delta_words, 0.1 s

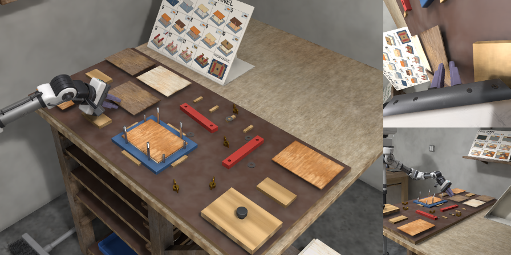R -254 922 1261, 55 63 54, -44 77 -45, 13. Base. Camera 1837, 0 63 77, 100 0 0

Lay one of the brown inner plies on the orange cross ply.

R right 6 down 4 away 6 B500500500
